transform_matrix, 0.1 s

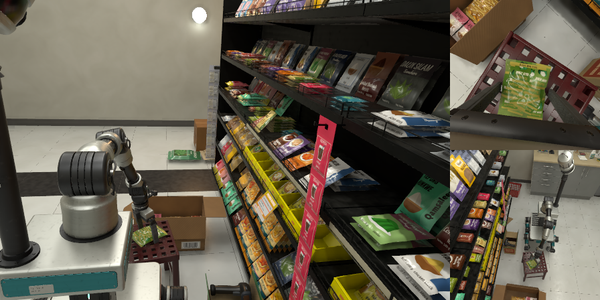R 597 -114 344, 10 -15 -98, -83 -56 0, 128. Camera -768 -196 1311, 92 -19 -35, -18 -98 6
matrix: 0.553 -0.827 0.098 0.597 -0.814 -0.562 -0.147 -0.114 0.176 0.002 -0.984 0.344; gripper: 0.128

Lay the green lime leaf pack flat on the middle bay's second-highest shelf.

matrix: 0.554 -0.827 0.098 0.597 -0.814 -0.562 -0.147 -0.114 0.176 0.001 -0.984 0.344; gripper: 0.124
